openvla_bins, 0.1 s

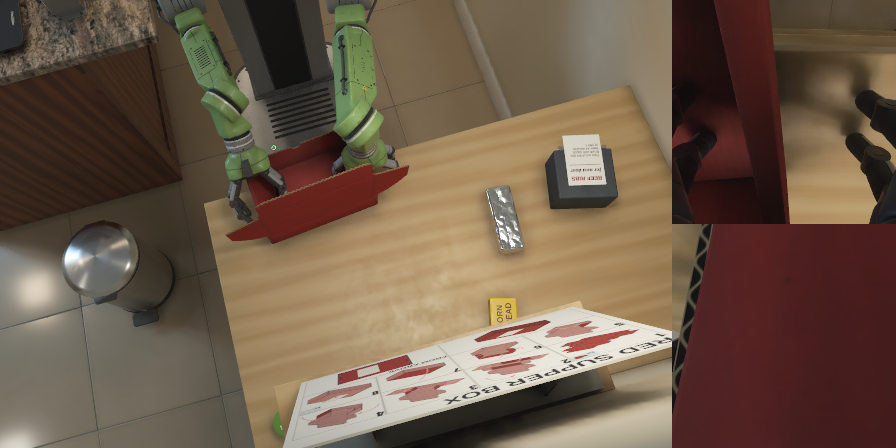R -159 -31 1291, 25 85 46, 95 -31 4, 58, tips 18 -37 147, 18 37 146, -18 37 146, -18 -37 147. L 71 -112 1322, 12 30 95, 96 -28 -3, 111, tips 18 58 147, 18 -70 147, -18 -61 147, -18 58 147. Base. Camera 1253, -8 -29 -95

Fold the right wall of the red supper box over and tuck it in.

128 128 128 128 128 128 106 128 130 128 128 129 129 128 126 128 128 130 128 128 128 128 128 128 128 195 128 128 128 128 128 128 128 128 128 128 128 128 128 128 128
